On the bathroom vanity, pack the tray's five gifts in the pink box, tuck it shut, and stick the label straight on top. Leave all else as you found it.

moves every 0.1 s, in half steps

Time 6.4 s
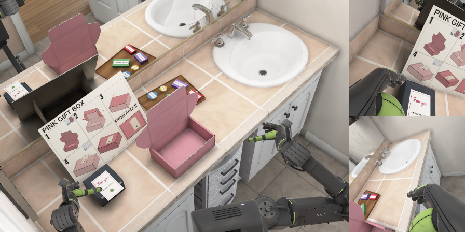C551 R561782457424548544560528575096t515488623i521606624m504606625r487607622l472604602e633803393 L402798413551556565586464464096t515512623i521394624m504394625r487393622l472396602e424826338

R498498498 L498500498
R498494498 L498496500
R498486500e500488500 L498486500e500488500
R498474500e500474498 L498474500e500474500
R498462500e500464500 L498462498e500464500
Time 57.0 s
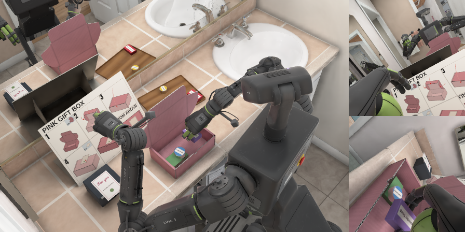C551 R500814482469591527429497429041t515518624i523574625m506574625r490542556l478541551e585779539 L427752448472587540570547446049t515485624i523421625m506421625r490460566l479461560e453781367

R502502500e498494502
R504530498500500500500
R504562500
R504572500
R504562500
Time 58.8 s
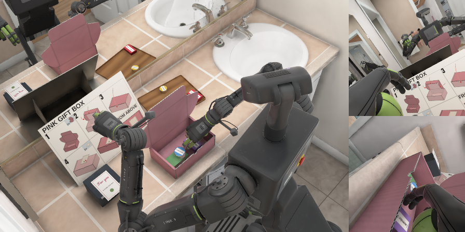C551 R501826482469591527429497430058t515510624i523582625m506582625r490542558l478541552e588784537 L427752448472588539570547446049t515485624i523421625m506421625r490460566l479461560e453781367

R504402510500492500500t500497500i500504500r500499506l501499505
R521414536502482498500l501500503
R539436563502476498500t500501500r500499505l500500503
R550464581500482500500l500500502
R556490589498488500500r500500502
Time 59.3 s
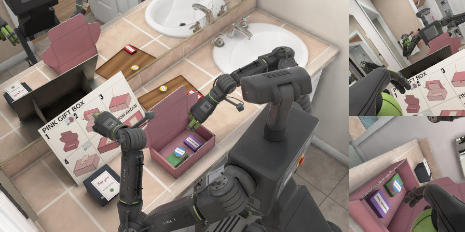C551 R507808494466591523440498420064t515507624i523586625m506586625r490540565l478540557e600767543 L426752447472587540570547446049t515485624i523421625m506421625r490460566l479461560e453781367

R560508593500492500500l501500501
R558516593500494500500l501500501
R556518591500496500500
R550518591502496500500
R536520595502496498500l500499501
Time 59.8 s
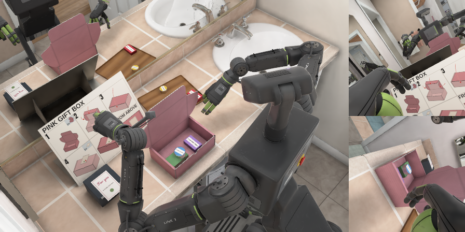C551 R522812519465591521444498417064t515507624i523586625m506586625r490541566l479540559e624759538 L427752448472587540570547446049t515485624i523421625m506421625r490460566l479461560e453781367

R516520598
R486520596502506498500
R458518587502516500500e458518515
R436514577502518500500e436518521
R425510567502518498500e424522520
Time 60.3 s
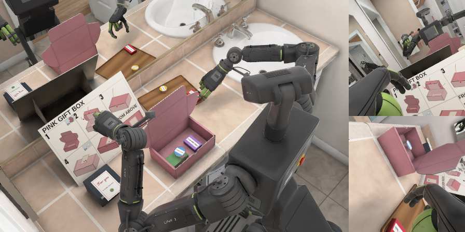C551 R516818544467591524438499422064t515507624i523586625m506586625r490541566l478539560e617762540 L427752448472588539570547446049t515485624i523421625m506421625r490460566l479461560e453781367

R431508553502516498500
R445506539502512500500
R470502521504508500500
hold
hold
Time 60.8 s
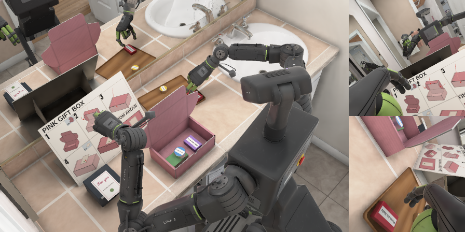C551 R505820554471592528431501428064t515507624i523586625m506586625r490541566l478539560e605765542 L427752448472588539570547446049t515485624i523421625m506421625r490460566l479461560e453781367

hold
R500520498t500504500i500496500m500496500
R498540498t501506500i500497500m500497500
R498544498500498500500t500503500i500497500m500497500
R498536498t501507500i500496500m500497500l501500499
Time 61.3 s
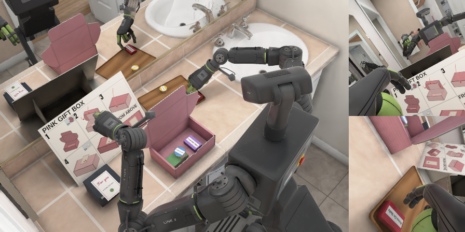C551 R504826554471591528431501427057t515512624i523583625m506583625r490541566l478539560e604768542 L427752448472588539570547446049t515485624i523421625m506421625r490460566l479461560e453781367

R500530498t500499500i500499500m500499500l501500500
R502526498t500499500
R502516498
hold
hold
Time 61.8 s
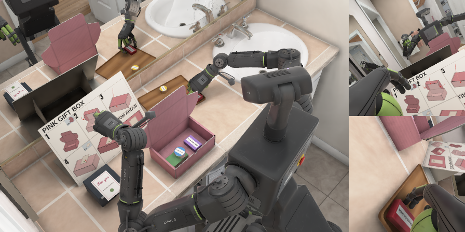C551 R504832554471591528431501427056t515511624i523582625m506582625r490541566l479539559e604771541 L427752448472587539570547446049t515485624i523421625m506421625r490460566l479461560e453781367

hold
Rt500505500i500495500m500495500
hold
Ri500495500m500495500
Rt500499500i500495500m500495500
Rt500499500i500495500m500495500
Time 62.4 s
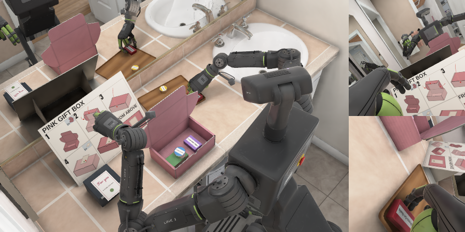C551 R505832554471591528431501427047t515514625i523576625m506576625r490541566l479539560e604771542 L427752448472587539570547446049t515485624i523421625m506421625r490460566l479461560e453781367

Ri500495500m500495500
Ri500495500m500495500
Ri500495500m500495500
Ri500495500m500495500
Ri500495500m500495500
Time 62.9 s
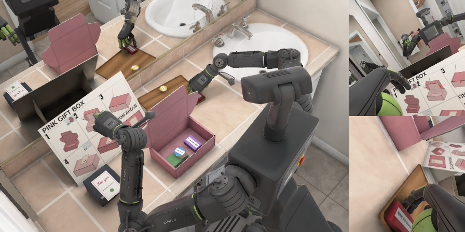C551 R504832554471591528431501427040t514513625i523568625m506568625r490541566l479539559e604771542 L427752448472587539570547446049t515485624i523421625m506421625r490460566l479461560e453781367

Ri500495500m501495500
Ri500495500m501495500
Rt501506499i500498499m500499499
Rt501515498i500496498m499496498r500500498l500501498
Rt502524496i499492497m499493496r500500497l500500497
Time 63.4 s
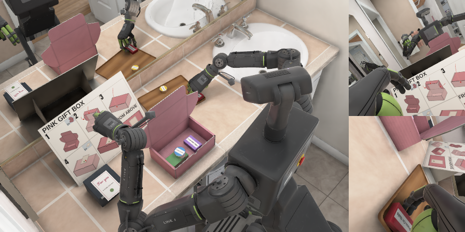C551 R504832554471591528431501427037t515513624i524565625m506565625r490541566l479539559e604771542 L427752448472587539570547446049t515485624i523421625m506421625r490460566l479461560e453781367

Rt502525496i499490497m500491496
R504480494i499489497m500490496r500500497l501500497
R508450488r500500497
R525434472i498488497l501501498
R549442447500498500500t501517498i498492498m499493498r500500497l500500498
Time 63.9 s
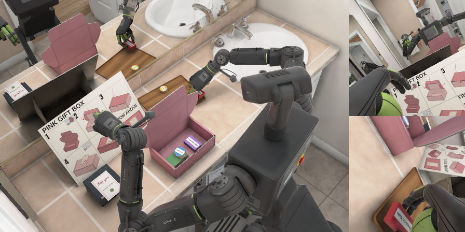C551 R507824551471591528431501427035t515515624i524565625m506565625r490540561l479540555e608767542 L427752448472588539570547446049t515485624i523421625m506421625r490460566l479461560e453781367

R565454429500496500500t501518497i498491498m499492498l500500498
R568456423500494500500t501520496i499490497m500491497r500501497l500500498
R558458419t501523496i499489497m500490496l500501498
R544462411498496500500i499488497r500501498
R520468402r500501498l500501499
